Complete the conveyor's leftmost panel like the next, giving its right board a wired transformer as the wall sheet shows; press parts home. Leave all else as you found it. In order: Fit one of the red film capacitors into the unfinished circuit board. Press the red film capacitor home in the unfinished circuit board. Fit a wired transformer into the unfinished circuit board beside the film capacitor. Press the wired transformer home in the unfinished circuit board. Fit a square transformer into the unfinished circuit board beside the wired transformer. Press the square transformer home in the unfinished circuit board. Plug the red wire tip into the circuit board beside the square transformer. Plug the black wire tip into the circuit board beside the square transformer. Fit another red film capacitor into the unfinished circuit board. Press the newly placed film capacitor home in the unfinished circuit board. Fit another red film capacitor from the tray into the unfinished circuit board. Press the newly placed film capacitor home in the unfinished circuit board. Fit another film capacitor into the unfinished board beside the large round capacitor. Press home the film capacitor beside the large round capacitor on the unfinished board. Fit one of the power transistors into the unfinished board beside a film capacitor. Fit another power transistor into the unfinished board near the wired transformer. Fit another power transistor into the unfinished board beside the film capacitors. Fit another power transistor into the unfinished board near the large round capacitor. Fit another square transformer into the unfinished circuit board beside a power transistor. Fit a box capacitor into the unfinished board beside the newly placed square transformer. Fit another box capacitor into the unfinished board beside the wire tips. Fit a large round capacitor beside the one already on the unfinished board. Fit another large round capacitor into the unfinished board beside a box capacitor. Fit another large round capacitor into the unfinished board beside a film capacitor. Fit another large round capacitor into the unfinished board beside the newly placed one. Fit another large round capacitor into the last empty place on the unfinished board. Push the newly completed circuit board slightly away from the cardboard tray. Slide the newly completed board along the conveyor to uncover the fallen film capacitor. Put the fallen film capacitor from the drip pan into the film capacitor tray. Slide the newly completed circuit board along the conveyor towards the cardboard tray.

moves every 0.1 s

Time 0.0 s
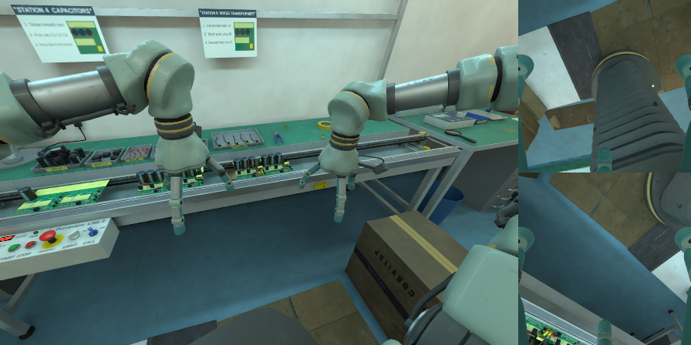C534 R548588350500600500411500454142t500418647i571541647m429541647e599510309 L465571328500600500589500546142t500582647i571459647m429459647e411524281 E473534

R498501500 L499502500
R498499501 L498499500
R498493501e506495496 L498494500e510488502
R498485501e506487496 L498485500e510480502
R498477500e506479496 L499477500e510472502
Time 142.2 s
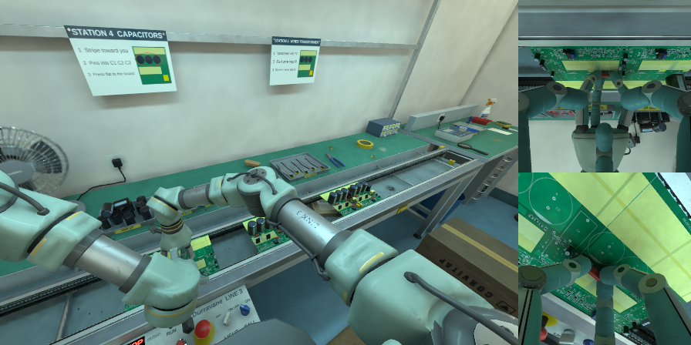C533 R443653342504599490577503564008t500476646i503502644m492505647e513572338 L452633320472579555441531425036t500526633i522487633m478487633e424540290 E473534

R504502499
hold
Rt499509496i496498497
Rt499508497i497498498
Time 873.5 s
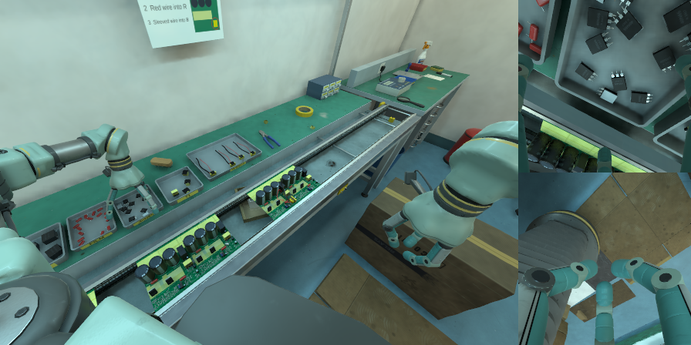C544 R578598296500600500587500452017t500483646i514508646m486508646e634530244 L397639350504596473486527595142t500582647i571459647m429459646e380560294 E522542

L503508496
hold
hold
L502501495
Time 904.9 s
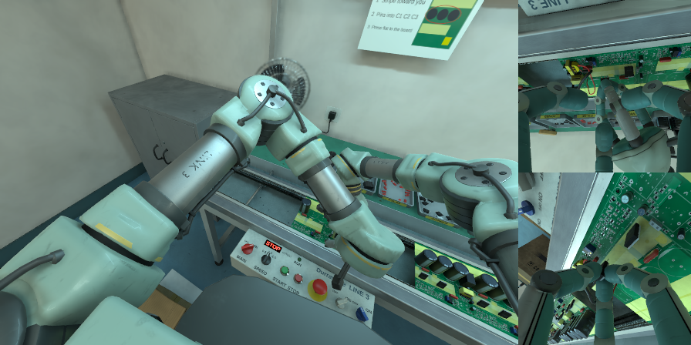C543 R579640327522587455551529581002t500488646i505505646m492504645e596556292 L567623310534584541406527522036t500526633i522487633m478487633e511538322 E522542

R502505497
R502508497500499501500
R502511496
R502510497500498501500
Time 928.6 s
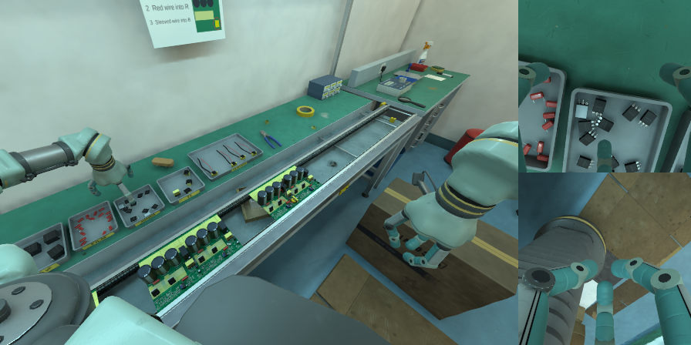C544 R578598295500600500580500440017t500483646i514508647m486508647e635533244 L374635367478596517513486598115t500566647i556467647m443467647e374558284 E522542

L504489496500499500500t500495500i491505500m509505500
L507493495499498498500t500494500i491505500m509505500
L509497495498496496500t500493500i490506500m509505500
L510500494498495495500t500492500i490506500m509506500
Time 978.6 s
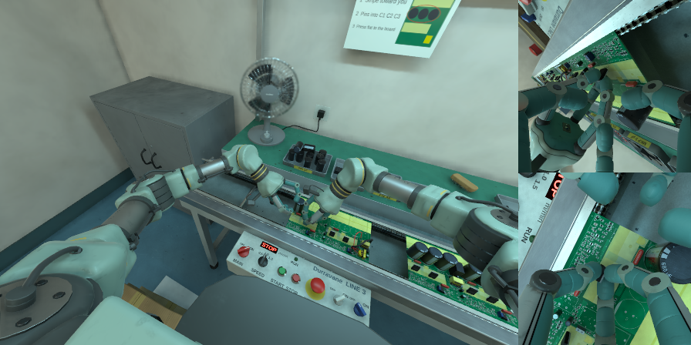C543 R547644344455589492543529586002t500488646i506504645m494504646e609575283 L533635350570563466449577538036t500526633i523487633m477487633e442596325 E522542

hold
R502502499
R501502499
hold
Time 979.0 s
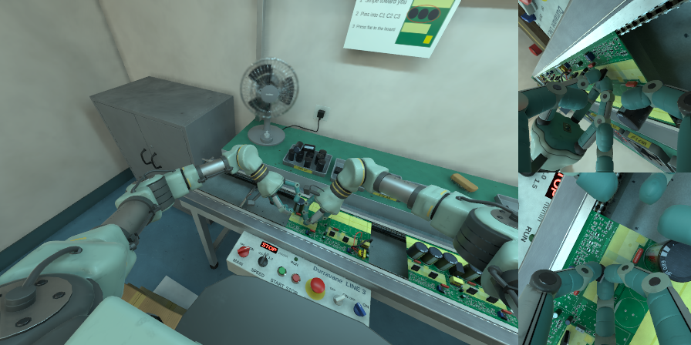C543 R547644344455589492543529586002t500488646i506504645m494504646e609575283 L533635350570563467449577538036t500526633i523487633m477487633e441596326 E522542

hold
R501503498
hold
hold
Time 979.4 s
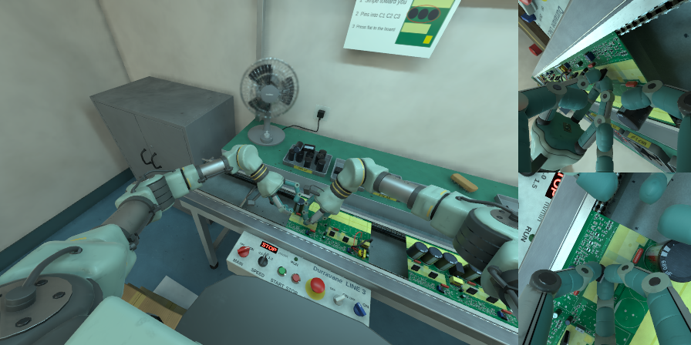C543 R547644344455589492543529586002t500488646i506504645m494504646e609575283 L533635350570563467448577538036t500526633i523487633m477487633e441596326 E522542

R500501497501500501500
R500499497503500501500
hold
hold
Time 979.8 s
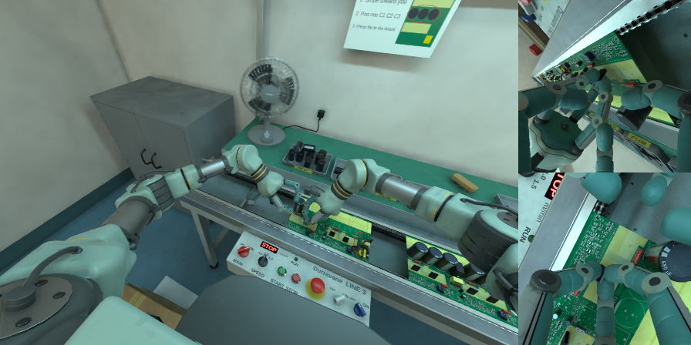C543 R547644344455589495543527586002t500488646i506504645m494504646e610575282 L533635350570563466448577538036t500526633i523487633m477487633e441596325 E522542

R500501498
R500502498 L501501498
R500503498
R501503498i486491490m514491490
hold
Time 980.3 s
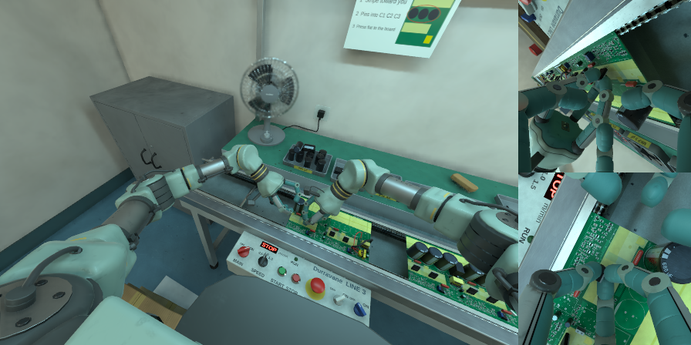C543 R547644344455589495543527586002t500488646i506504645m494504646e610575282 L533635350570563466449577538036t500526633i523487633m477487633e442596325 E522542

R501502499
hold
hold
R501502497
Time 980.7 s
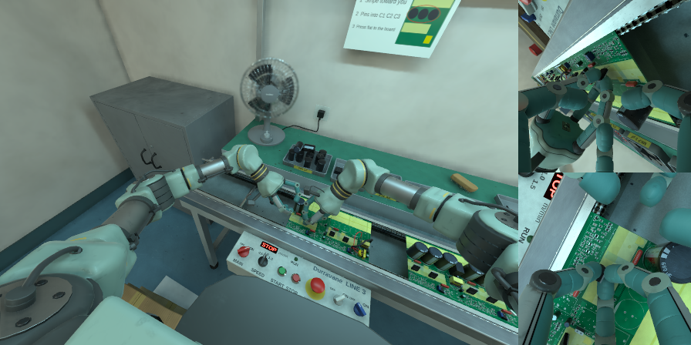C543 R547644344454589495543527586002t500488646i506504645m494504646e610575282 L533635350570563467449577538036t500526633i523487633m477487633e442596326 E522542

hold
hold
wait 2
R502502498
hold
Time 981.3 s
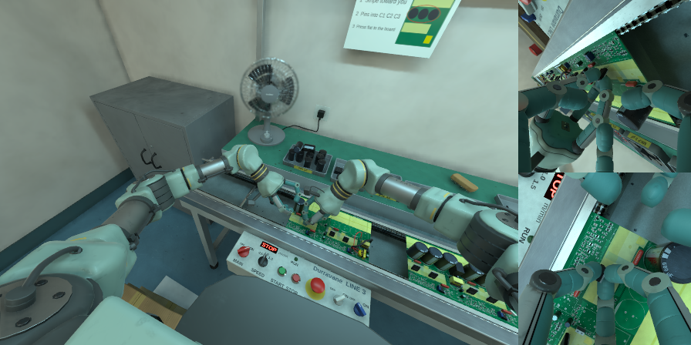C543 R547644344454589495543527586002t500488646i506504645m495505646e610575282 L533635350570563467449577538036t500526633i523487633m477487633e442596326 E522542

R501502499
hold
R500503498
hold
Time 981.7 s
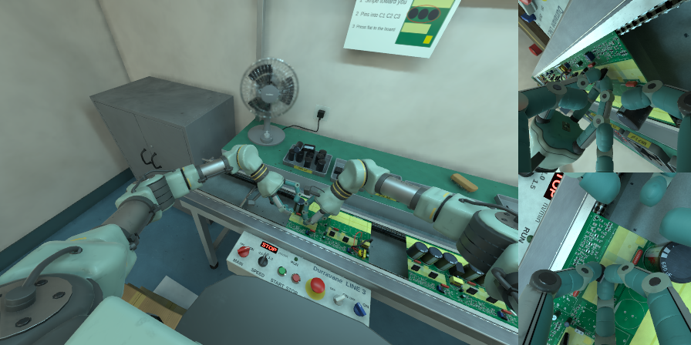C543 R547644344454589495543527586002t500488646i506504645m495505646e610575282 L533635350570563467449577538036t500526633i523487633m477487633e442596326 E522542

hold
R501500498
R501499497
R501499497501500500500
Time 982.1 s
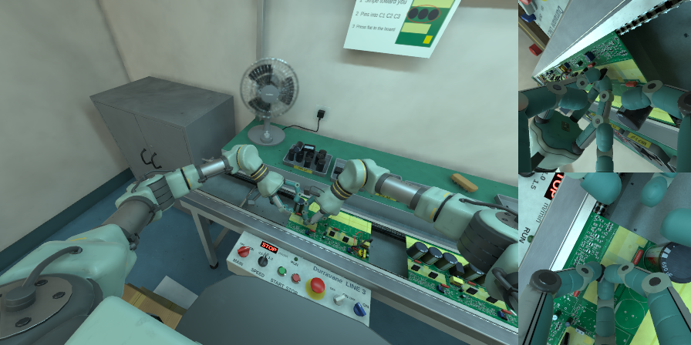C543 R547644344455589495543527586002t500488646i506505645m494505646e610575282 L533635350570563466449577538036t500526633i523487633m477487633e442596326 E522542

R501500498
hold
R501502499
R501503498
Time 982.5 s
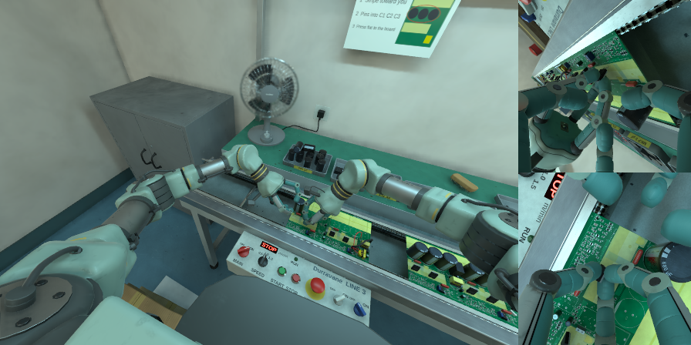C543 R547644344455589496543526586002t500488646i506505645m494505646e611575282 L533635350570563467449577538036t500526633i523487633m477487633e442596326 E522542

R501503498
hold
R501502498
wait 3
R502502498
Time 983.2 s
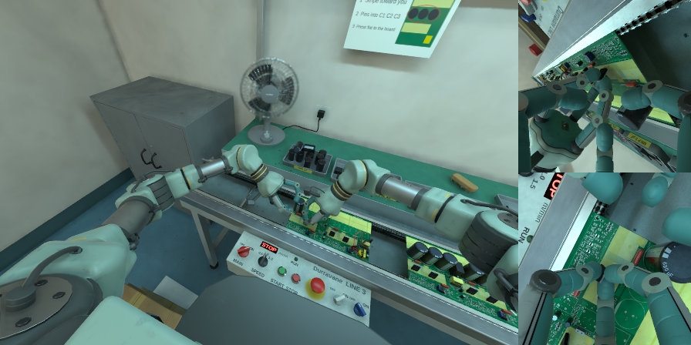C543 R547644344455589496543526586002t500488646i506505645m495505646e611575282 L533635350570563467448577538036t500526633i523487633m477487633e442596326 E522542

hold
hold
R501502499
hold
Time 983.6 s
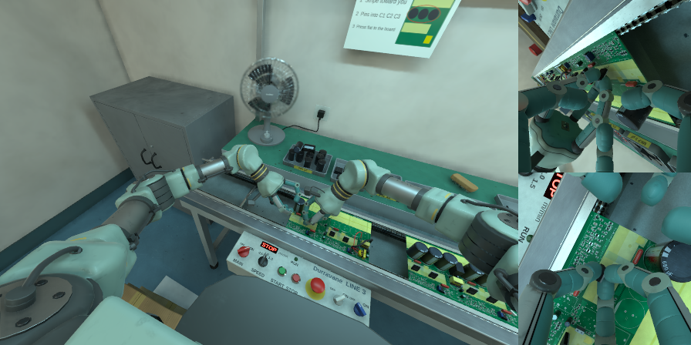C543 R547644344454589496543526586002t500488646i506505645m495505646e611575282 L533635350570563467449577538036t500526633i523487633m477487633e442596326 E522542

R500502498
hold
hold
R501503498
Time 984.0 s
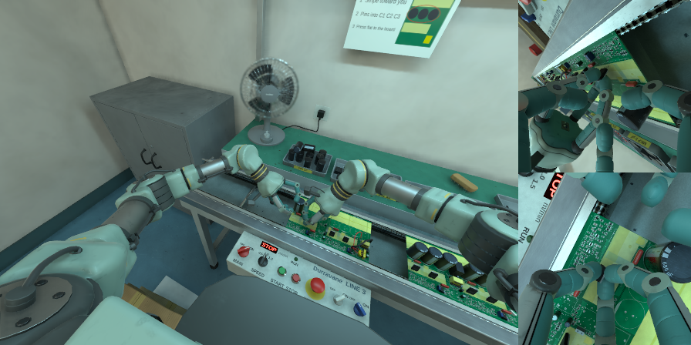C543 R547644344455589496543526586002t500488646i506505645m495505646e611575282 L533635350570563467449577538036t500526633i523487633m477487633e442596326 E522542

hold
hold
R501500498500499500500
R501499498499498501500
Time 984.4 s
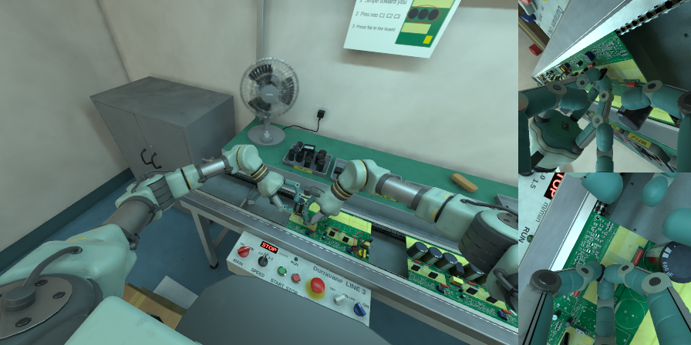C543 R547644344455589495542526587002t500488646i506505645m494505646e611575282 L533635350570563467449577538036t500526633i523487633m477487633e442596326 E522542

hold
hold
R501501498
R501502498
hold
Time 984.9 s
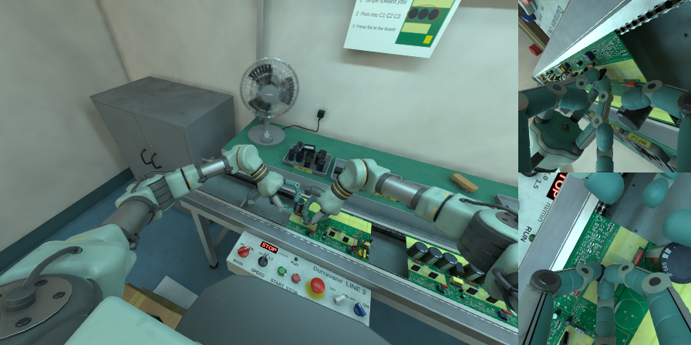C543 R547644344454589494541527587002t500488646i506505645m494505646e610575282 L533635350570563467449577538036t500526633i523487633m477487633e442596325 E522542

R501503498
hold
hold
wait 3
R501501499
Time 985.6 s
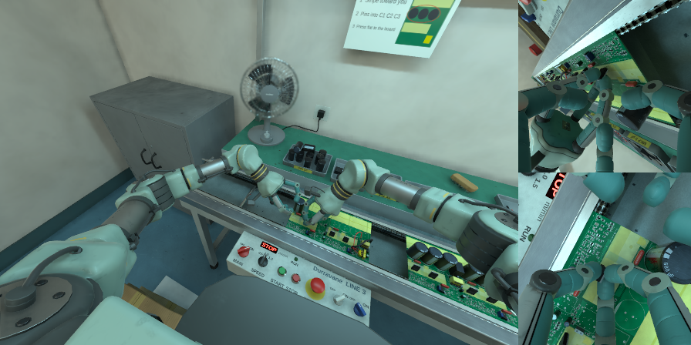C543 R547645344454589494541527587002t500488646i506505645m495505646e610576282 L533635350570563467449577538036t500526633i523487633m477487633e442596325 E522542

hold
hold
hold
R501501497
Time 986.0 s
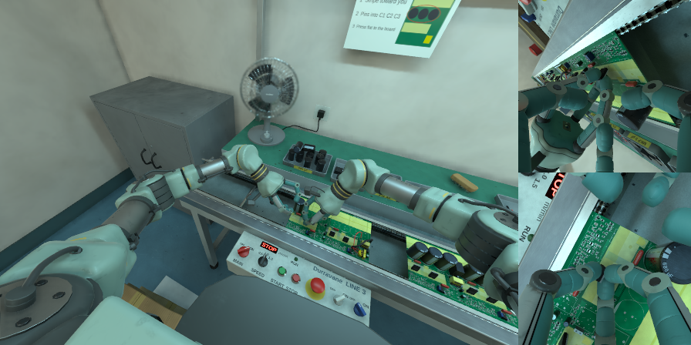C543 R547645344454589494541527587002t500488646i506505645m494505646e610576282 L533635350570563467449577538036t500526633i523487633m477487633e442596325 E522542

hold
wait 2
R501502498
hold
hold
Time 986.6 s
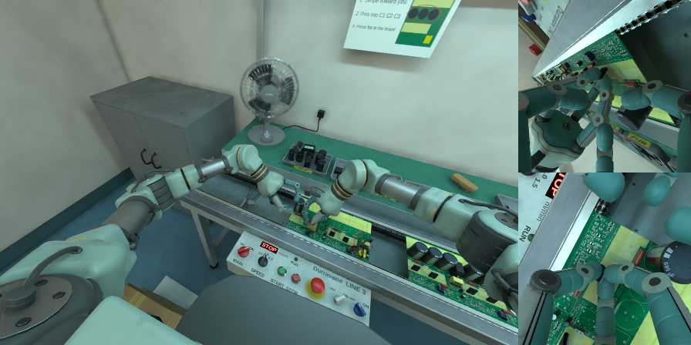C543 R547645344454589494541527587002t500488646i506505645m495505646e610576282 L533635350570563466449577538036t500526633i523487633m477487633e442596325 E522542

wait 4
R500501498
hold
hold
hold
